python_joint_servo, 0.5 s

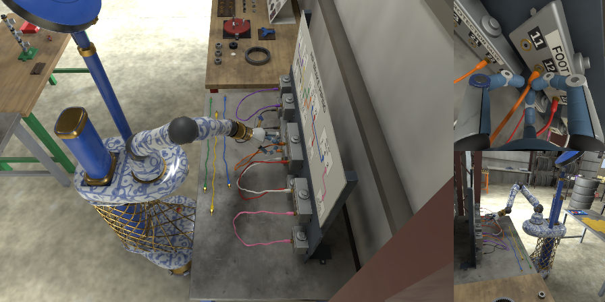R joints 32 44 57 123 37 -51 7, 648 97 205, 88 1 -47, 25 -86 45, 15, tips 0 -18 131, 11 6 127, -14 9 132. Torso joints 572. Base. Camera 475 -745 1305, -4 59 -81, 100 3 -3
arm.servo_j([0.554, 0.769, 0.989, 2.147, 0.637, -0.888, 0.121])
arm.gripper.move(0.015)
arm.move_thumb(0.000, -0.018, 0.131)
arm.move_index(0.011, 0.006, 0.127)
arm.move_middle(-0.014, 0.009, 0.132)
torso.move(0.572)
base.move(0.000, 0.000, 0.000)

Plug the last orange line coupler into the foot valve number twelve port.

arm.servo_j([0.553, 0.769, 0.989, 2.148, 0.639, -0.889, 0.121])
arm.gripper.move(0.009)
arm.move_thumb(0.000, -0.011, 0.132)
arm.move_index(0.012, 0.007, 0.133)
arm.move_middle(-0.010, 0.006, 0.132)
